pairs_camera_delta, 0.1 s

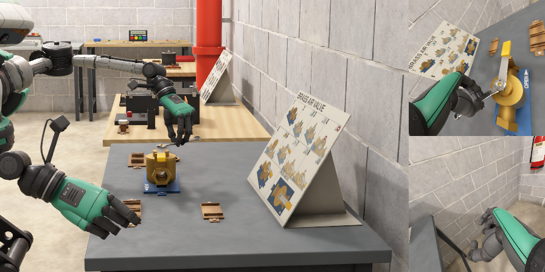R -135 148 1218, 62 49 62, 64 16 -76, 25, tips 16 19 106, 16 75 108, 6 43 74, -10 40 66, -21 39 60. L -76 14 1969, 4 98 21, -71 -12 69, 8, tips 15 -30 125, 24 -54 125, 6 -53 125, -10 -43 56, -22 -42 51. Base. Camera 534, 0 -98 -20

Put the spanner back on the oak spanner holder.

R: position x=+0 y=+1 z=-1 rotation rx=+0.1 ry=+0.0 rz=+0.0 grip=+1 thumb thumb_x=+0 thumb_y=+0 thumb_z=+0 index index_x=+0 index_y=+0 index_z=+0 middle middle_x=+0 middle_y=+0 middle_z=+0 ring ring_x=+0 ring_y=+0 ring_z=+0 little little_x=+0 little_y=+0 little_z=+0 | L: position x=-3 y=-1 z=-2 rotation rx=-0.4 ry=-3.6 rz=-1.1 grip=-8 thumb thumb_x=+5 thumb_y=-23 thumb_z=-7 index index_x=-2 index_y=+9 index_z=-4 middle middle_x=+0 middle_y=+8 middle_z=-4 ring ring_x=+0 ring_y=+0 ring_z=+0 little little_x=+1 little_y=+1 little_z=+1 | base forward=+0 left=+0 turn_left=+0.0
